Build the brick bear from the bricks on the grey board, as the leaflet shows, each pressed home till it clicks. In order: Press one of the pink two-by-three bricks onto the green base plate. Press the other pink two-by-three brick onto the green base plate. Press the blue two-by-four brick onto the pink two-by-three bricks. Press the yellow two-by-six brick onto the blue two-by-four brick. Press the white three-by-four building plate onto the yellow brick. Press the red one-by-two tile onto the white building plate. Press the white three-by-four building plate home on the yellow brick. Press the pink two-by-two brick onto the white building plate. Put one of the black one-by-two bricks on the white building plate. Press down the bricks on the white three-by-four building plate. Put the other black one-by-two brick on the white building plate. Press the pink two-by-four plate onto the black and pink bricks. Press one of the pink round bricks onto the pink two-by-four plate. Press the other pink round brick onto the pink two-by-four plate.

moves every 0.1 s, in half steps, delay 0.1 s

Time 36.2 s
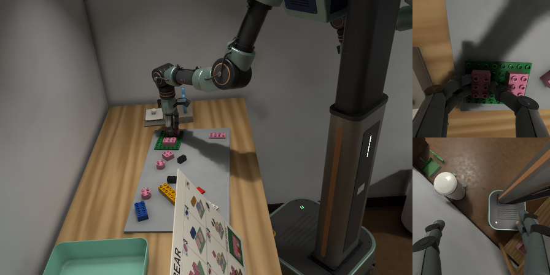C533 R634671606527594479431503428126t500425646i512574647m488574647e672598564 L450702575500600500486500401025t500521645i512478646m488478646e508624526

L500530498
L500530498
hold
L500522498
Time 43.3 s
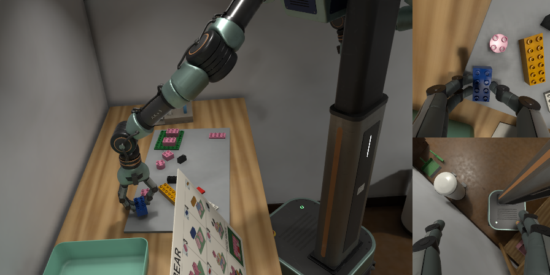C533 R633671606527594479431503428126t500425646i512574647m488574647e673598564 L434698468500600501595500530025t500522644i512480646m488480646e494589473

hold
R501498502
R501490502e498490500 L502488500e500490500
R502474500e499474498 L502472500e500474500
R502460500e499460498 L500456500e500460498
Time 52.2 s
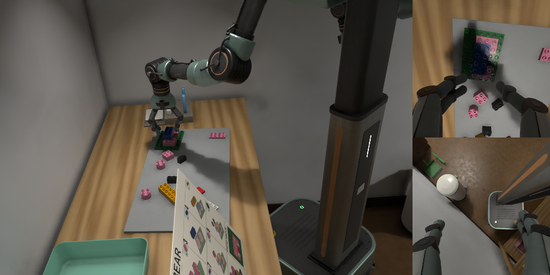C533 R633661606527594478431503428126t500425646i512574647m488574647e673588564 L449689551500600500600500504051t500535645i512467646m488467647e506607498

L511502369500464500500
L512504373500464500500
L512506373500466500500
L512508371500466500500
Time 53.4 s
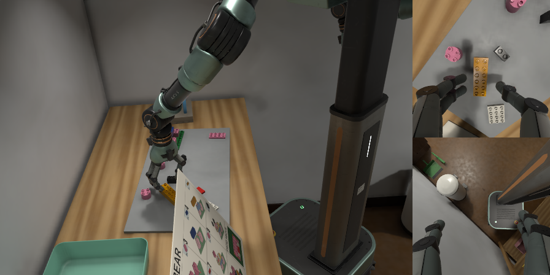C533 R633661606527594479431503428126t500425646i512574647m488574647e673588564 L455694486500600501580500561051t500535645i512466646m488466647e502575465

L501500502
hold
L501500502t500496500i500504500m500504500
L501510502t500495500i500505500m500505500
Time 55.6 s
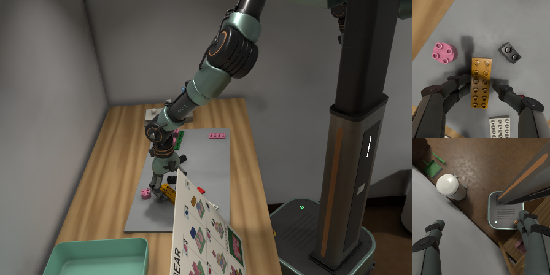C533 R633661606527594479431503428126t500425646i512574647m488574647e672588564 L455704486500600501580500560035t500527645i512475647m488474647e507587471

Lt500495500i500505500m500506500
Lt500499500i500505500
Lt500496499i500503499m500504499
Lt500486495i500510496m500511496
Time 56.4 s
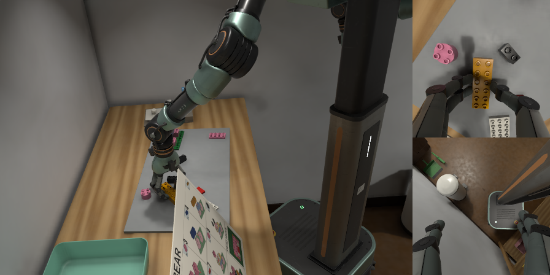C533 R633661606527594479431503428126t500425646i512574647m488574647e672588564 L454702486500600501580500560025t500522645i512480646m488480646e506585470

L498448522500506500500i500520493
L496444555500514500500
L497450594500524500500
L493464618500530500500
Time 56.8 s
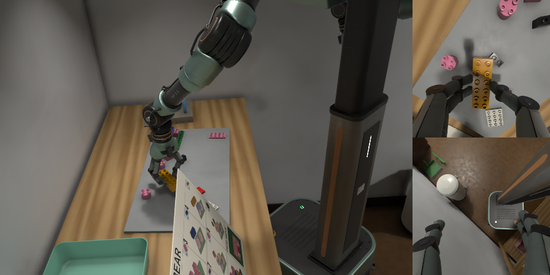C533 R633661606527594479431503428126t500425646i512574647m488574647e672588564 L454692496500600500585500552025t500522645i512480646m488480646e502577467

L491472630500534500500
L492482626500534500500
L491488630500534500500
L490492628500534500500
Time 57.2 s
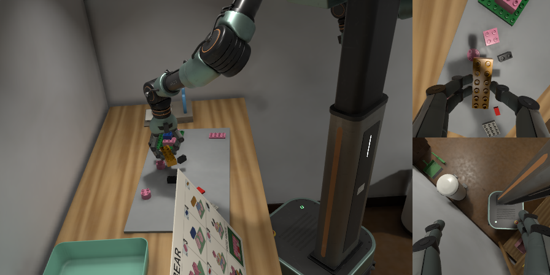C533 R633661606527594479431503428126t500425646i512574647m488574647e672588564 L451688523500600500595500530025t500522645i512480646m488480646e504591477

L489494629500534500500
L491498630500536500500
L491500630500536500500
L492502620500532500500
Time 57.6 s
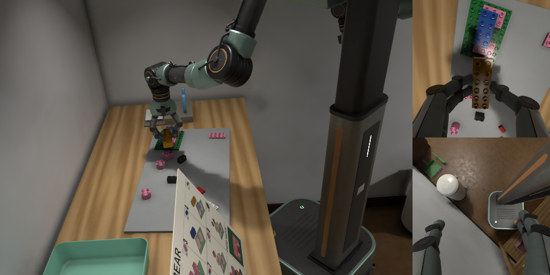C533 R633661606527594479431503428126t500425646i512574647m488574647e672588564 L449687550500600500600500505025t500522645i512480646m488480646e506607499

L495502602500526500500
L496504571500518500500
L498504547500514500500
L500504525
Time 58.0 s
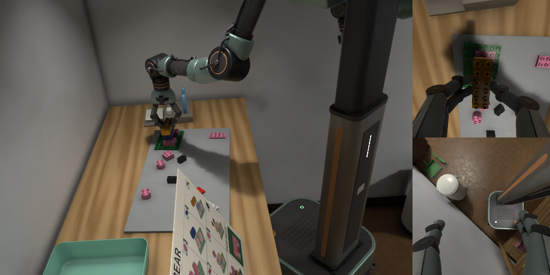C533 R633661606527594478431503428126t500425646i512574647m488574647e672588564 L447688567500600500599500489025t500522645i512480646m488480646e506612516

hold
L500498502501500502500
hold
hold
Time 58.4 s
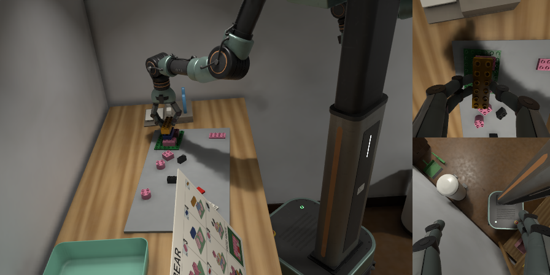C533 R633661606527594478431503428126t500425646i512574647m488574647e672588564 L447688568500600501599500488025t500522645i512480646m488480646e506612518

L500506498
L500514498
L500514498
L500510498
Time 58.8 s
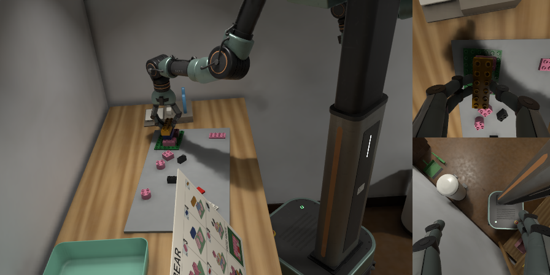C533 R633661606527594478431503428126t500425646i512574647m488574647e672588564 L447691568500600500599500488025t500522645i512480646m488480646e506612518

L502506500
L502506500
L502506500
hold
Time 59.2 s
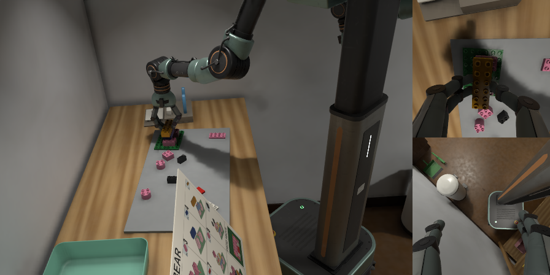C533 R634661606527594479431503428126t500425646i512574647m488574647e672588564 L447692568499600501599501488025t500522645i512479646m488479646e506612519

hold
hold
L502512500
L502520500
L502530500
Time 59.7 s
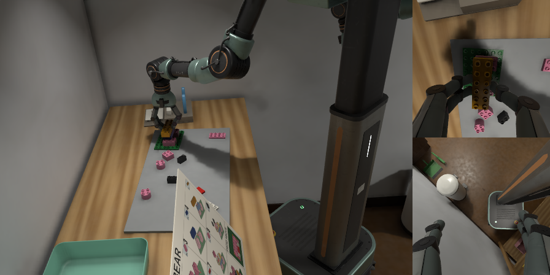C533 R634661606527594479431503428126t500425646i512574647m488574647e672588564 L447692568499600501599501488025t500522645i512479646m488479646e506612519

L502536499
hold
hold
L500524500
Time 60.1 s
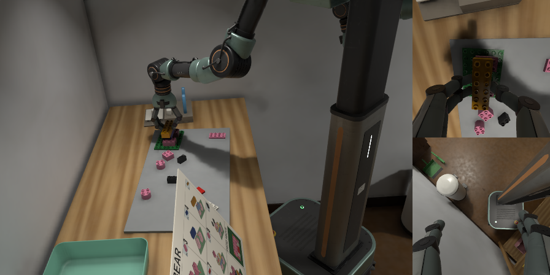C533 R635661606526594479431503428126t500425646i512574647m488574647e672588564 L447693568498600501599502488025t500522644i512479646m488479646e506612520

L500516500
hold
L502516500499500498500
hold
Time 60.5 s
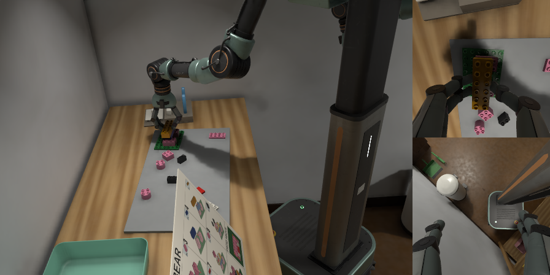C533 R634661606527594479431503428126t500425646i512574647m488574647e672588564 L447693568499600501599501488025t500522644i512480646m488480646e506613520

hold
L502512500t500481493i500515495m500515495
L502506500t500493498i500505499m500505499
L502502500t500501500i500499500m500499500
L502498500t500502500i500498500m500498500
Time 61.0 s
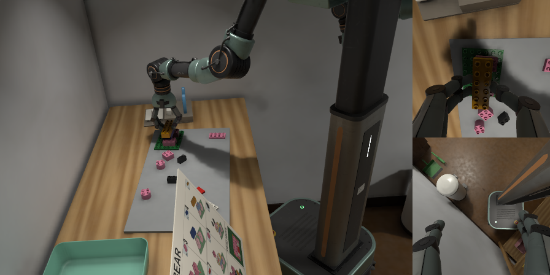C533 R634661606527594479431503428126t500425646i512574647m488574647e672588564 L447693568499600500599501488027t500523644i512479646m488479646e506613520

L502492500t500503500i500497500m500497500
L502482500t500504500i500496500m500496500
L502466499t500514500i500487500m500487500
L502460499t500514501i500485501m500486501
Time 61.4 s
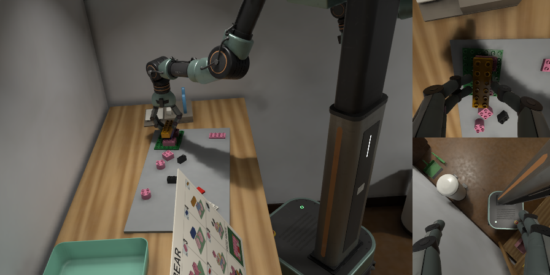C533 R633661606527594478431503428126t500425646i512574647m488574647e672588564 L447690568500600500599500488035t500527645i512475646m488475646e506612518

L500470500m500488500
Li500494500
Lm500497500
hold
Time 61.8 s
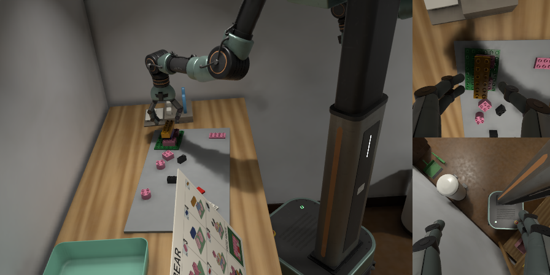C533 R633661606527594478431503428126t500425646i512574647m488574647e673588564 L447686568500600500599500488061t500540646i512462647m488462646e506612517

hold
hold
L502500499
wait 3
Lt500502501i500498501m500498501
Lt500511502i500489502m500490502
Lt500522502i500478502m500481502
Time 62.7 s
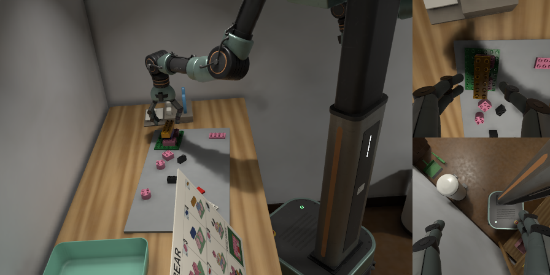C533 R633661606527594478431503428126t500425646i512574647m488574647e673588564 L447686568500600500599500488067t500543647i512458648m488458648e506612517

Lt500527501i500474501m500472500
Lt500523498i500475498m500474498
hold
Lt500509498
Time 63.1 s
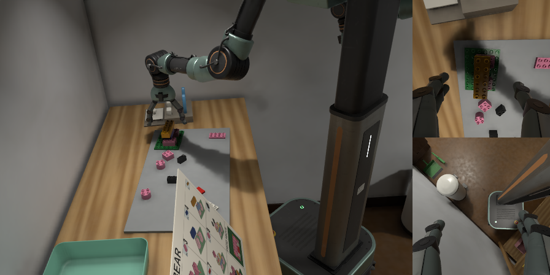C533 R633661606527594478431503428126t500425646i512574647m488574647e672588564 L447686568500600500599500488125t500571647i512429648m488428647e506612517

Lt500505499i500497499
hold
L504496491500498500500t500488500i500508500m500508500
L510492476500494500500i500512500m500512500
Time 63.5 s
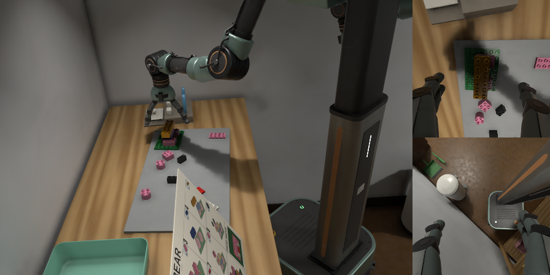C533 R633661606527594478431503428126t500425646i512574647m488574647e672588564 L447686567500600500599500489126t500573646i512428647m488428647e506612516

L518492453500488500500t500489499
L526494432500482500500t500493499i500510499m500510499
L532498409500476500500t500494499i500511499m500510499
L538504392500470500500t500494500i500511500m500511500
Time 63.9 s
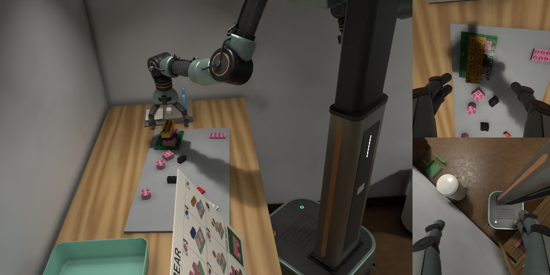C533 R633661606527594478431503428126t500425646i512574647m488574647e672588564 L452685554500600500600500501099t500560645i512444647m488443647e508609501

L543508381500468500500t500494500i500512500m500512500
L545508381502468500500t500493500i500513495m500512496
L545510381500468500500t500492500i500511493m500512493
L542512383500468498500t500492500m500506496
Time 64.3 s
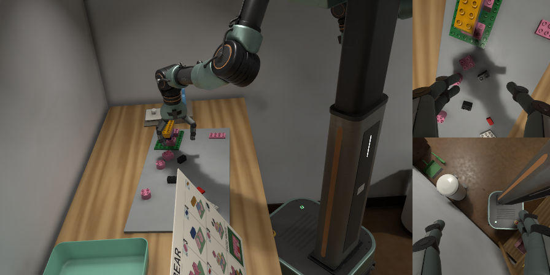C533 R633661606527594479431503428126t500425646i512574647m488574647e673588564 L461687529499600500597501524076t500552645i512459643m488458643e509593476

L542512383500468498500t500491498m500503497
L542512383500468500500t500491494
L542514383500468500500t500500501i500502500m500503499
L543516381500468500500t500492501i500507499m500508498
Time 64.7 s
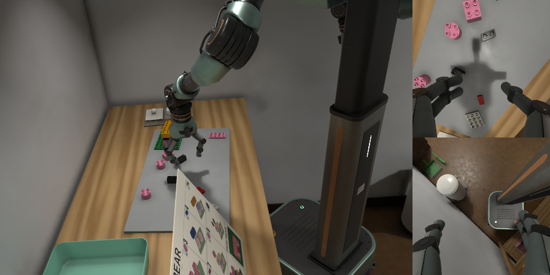C533 R633661606527594479431503428126t500425646i512574647m488574647e673588564 L471690504500600500589500546064t500543642i512461640m488462640e506574462

L542518383500468500500t500497498i500501500m500500499
L544520383500468500500t500491497i500503500m500503500
L540520393500472500500t500489496i500505499m500505500
L533520411498476500500t500502497i500497500m500497500
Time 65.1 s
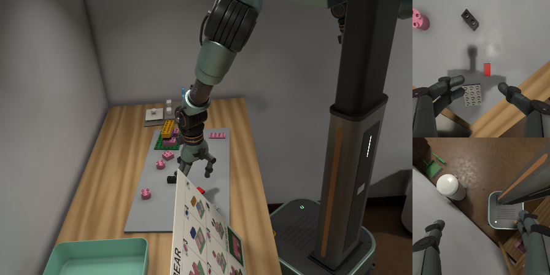C533 R633661606527594479431503428126t500425646i512574647m488574647e673588564 L479694480500600501576499565052t500535641i512466639m488466640e507565458

L523518434498482500500m500495500
L514518460500490500500i500494501
L509512480500494500500
hold
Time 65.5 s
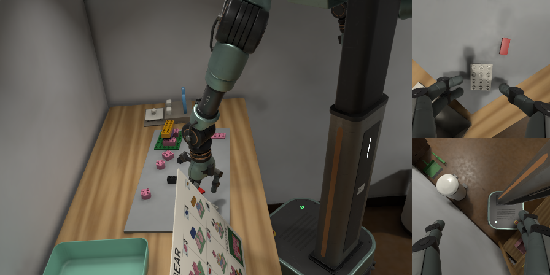C533 R634661606527594479431503428126t500425646i512574647m488574647e673588564 L483698469500600501569499572061t500539639i512462640m488462640e513567457

hold
hold
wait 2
L499498504
hold
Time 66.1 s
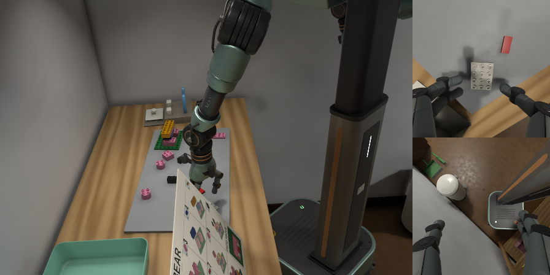C533 R634661606527594479431503428126t500425646i512574647m488574647e672588564 L483698469500600501569500572061t500540639i512461640m488461640e513567457

hold
hold
L501512504498500501500t500496495i500505493m500505493
L500528506495500503500t500495492
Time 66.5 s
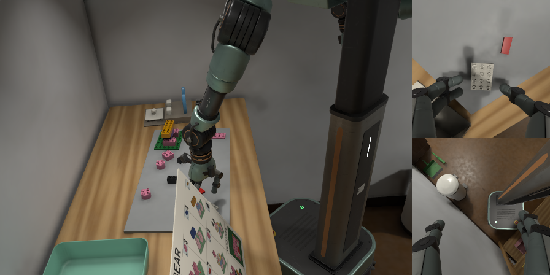C533 R633661606527594479431503428126t500425646i512574647m488574647e672588564 L483699470500600500569500572059t500539638i512462639m488463638e514569457

L501538504497498503500i500504494m500504494
L500538502t500496500i500502501m500502501
L500530502t500502502i500500499m500500499
L500522502t500499500i500501499m500501499
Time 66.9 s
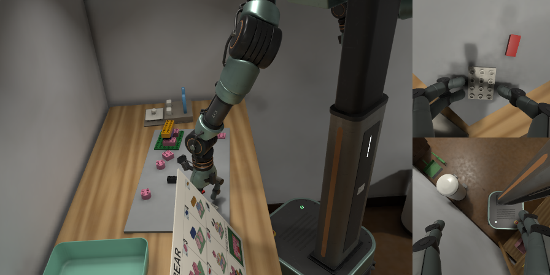C533 R634661606527594479431503428126t500425646i512574647m488574647e672588564 L483707470498600499569502573050t500534634i512467634m488467634e520579460

Lt500496502i500505497m500505497
L501502502t500501501i500500499m500500499
Lt500499500
Lt500501497
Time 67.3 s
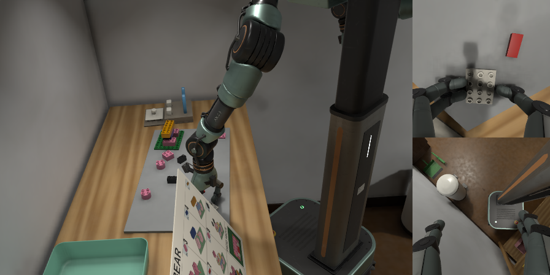C533 R634661606527594479431503428126t500425646i512574647m488574647e673588564 L483708471499600499569502573048t500534633i512468632m488469632e520580461

Lt500497496i500503499m500503499
Lt500496497m500504499
Lt500496499
Li500504499m500506499
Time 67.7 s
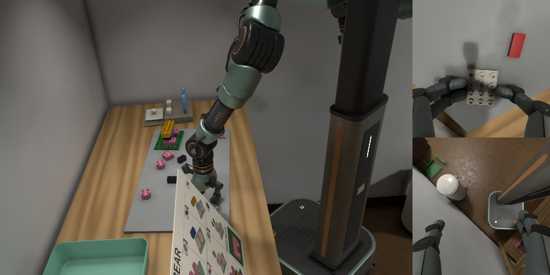C533 R633661606527594479431503428126t500425646i512574647m488574647e672588564 L483709470498600499569502573043t500531630i512470631m488471631e521581461

Lt500497499i500506499m500501499
Lt500497499i500502499m500501499
Lt500494498i500502499m500502499
hold
Lt500495499
Li500503499m500503499
Lt500494498m500504499
L498492500
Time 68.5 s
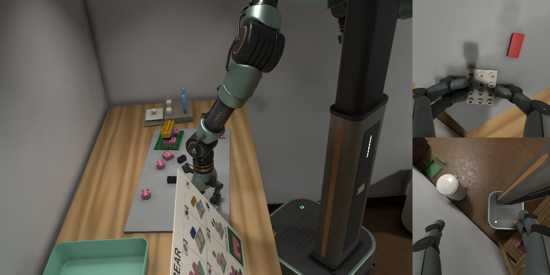C533 R634661606527594479431503428126t500425646i512574647m488574647e672588564 L483709470498600499569502573040t500529630i512472631m488472630e521580461

L498482501t500493498i500505499m500505499
L499464506500502500500
L496446517500506500500t500493497i500506498m500506498
L485440550500514500500
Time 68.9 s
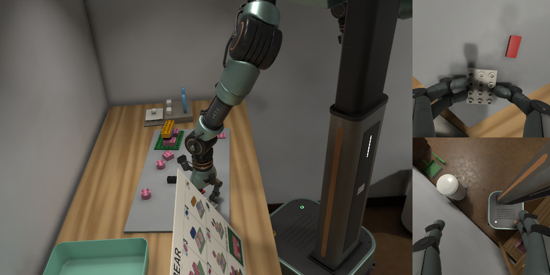C533 R633661606527594479431503428126t500425646i512574647m488574647e672588564 L483703471498600499569502572040t500529630i512471631m488471631e516572458

L475446582500520500500t500492496i500507497m500508497
L467456605500526500500
L464464617500530500500
L461474620500532500500
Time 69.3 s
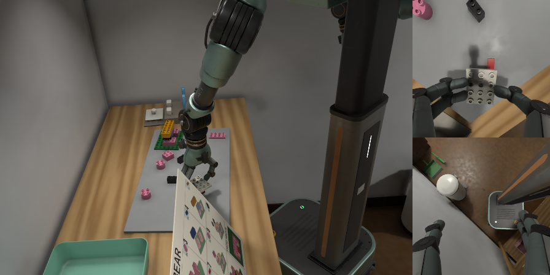C533 R633661606527594479431503428126t500425646i512574647m488574647e672588564 L477693488498600499580502560040t500529630i512471631m488471631e506568459

L461480618500532500500
L460482622500534500500
L462486624500534500500
L460490622500534500500
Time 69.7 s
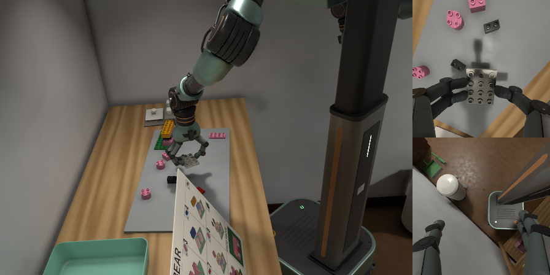C533 R633661606527594479431503428126t500425646i512574647m488574647e672588564 L468689513498600500592502539040t500529630i512471631m488471631e509583467

L460492622500532500500
L461492620500532500500
L460494624500532500500
L460496622500534500500
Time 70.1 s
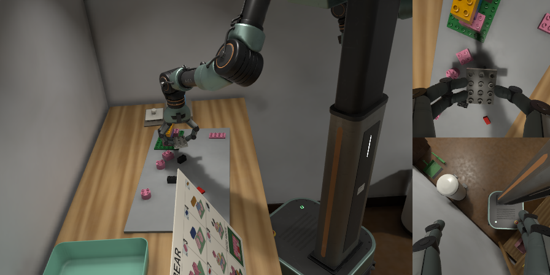C533 R633661606527594479431503428126t500425646i512574647m488574647e672588564 L459688538498600500599502516040t500529630i512471631m488471631e511603487

L461498620500532502500
L467500603500528502500
L475502582500522500500
L481502557500516500500
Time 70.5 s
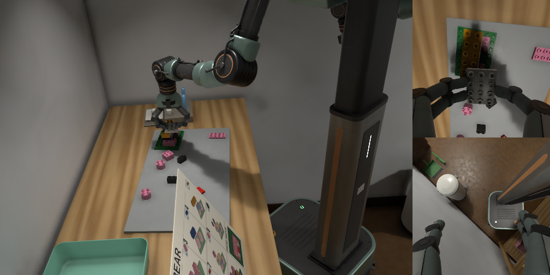C533 R633661606527594479431503428126t500425646i512574647m488574647e672588564 L451688561498600500600502495040t500529630i512471631m488471631e509612511

L489502534500510502500
L497502514
hold
hold
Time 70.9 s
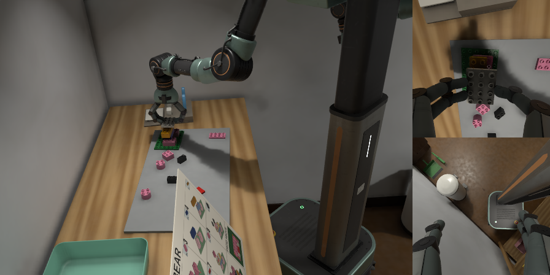C533 R633661606527594478431503428126t500425646i512574647m488574647e672588564 L449689568498600500599502488040t500529630i512471631m488471631e508613516

hold
L500498500
hold
L500498498
hold
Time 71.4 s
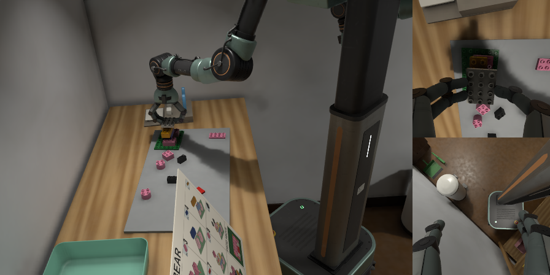C533 R633661606527594478431503428126t500425646i512574647m488574647e672588564 L449689568498600500599502488040t500529630i512471631m488471631e508613516

hold
hold
L502506500t500487494i500510496m500512495
L504512501t500483492i500513495m500515493
L504512501i500514495
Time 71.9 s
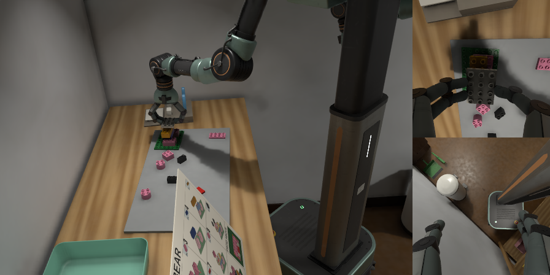C533 R633661606527594479431503428126t500425646i512574647m488574647e672588564 L449690568498600500599502488040t500529630i512471631m488471631e509613517

L502508500
L500508500
L500508498
hold
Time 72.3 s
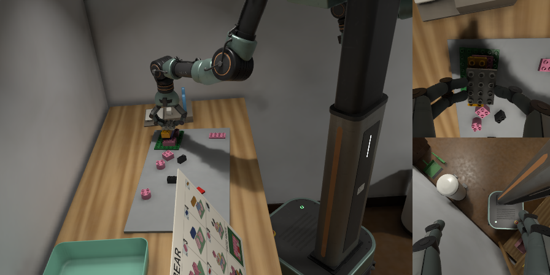C533 R633661606527594479431503428126t500425646i512574647m488574647e672588564 L449692568498600500599502488040t500529630i512472631m488472630e509613517

hold
hold
L500514498
L502524499
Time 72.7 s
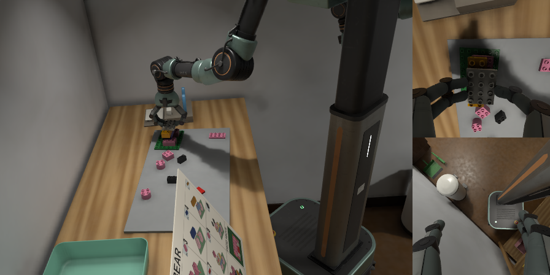C533 R634661606527594479431503428126t500425646i512574647m488574647e672588564 L449692568497600500599503488040t500529630i512472630m488472630e509613517

L502534499
L502540499i500513495m500513496
hold
L502536499499500496500
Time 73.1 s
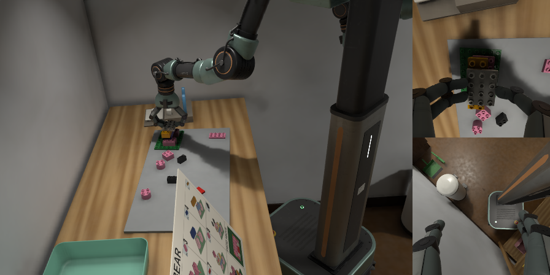C533 R635661606526594479431503428126t500425646i512574647m488574647e672588564 L449693568496600501599504488041t500530628i512471629m488472628e508613519

L502528499
L502518499
hold
L502518499
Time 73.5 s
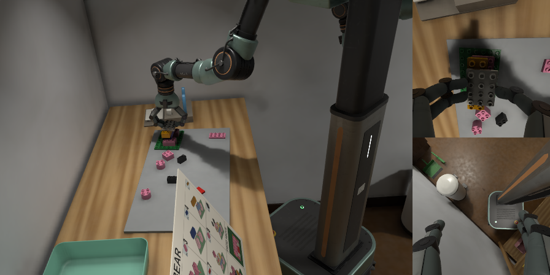C533 R634661606527594479431503428126t500425646i512574647m488574647e672588564 L449693568497600501599503488041t500530628i512472629m488472628e509613518

hold
hold
L502512499t500486496i500510498m500510498
L502508499t500495499i500504500m500504500
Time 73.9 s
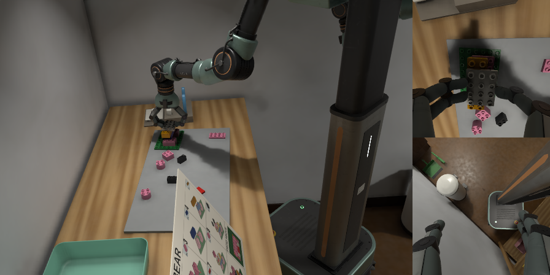C533 R634661606527594479431503428126t500425646i512574647m488574647e672588564 L449693568497600501599503488041t500529628i512471629m488471629e509613518

L502504499t500501500i500499500m500499500
L502498499t500503499i500498500m500498500
L502488499t500504502i500496503m500497503
L503476497500502500500t500504503i500496504m500496504
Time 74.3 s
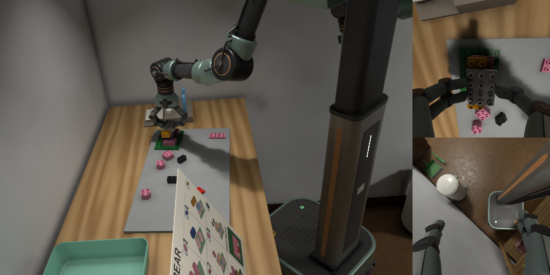C533 R633661606527594478431503428126t500425646i512574647m488574647e673588564 L449692568498600500599502488045t500532628i512470630m488470629e509613517

L507464481500516500500
L517466459500534500500i500498502m500498502
L528480424500562500500t500501501
L538496398500584500500m500499501
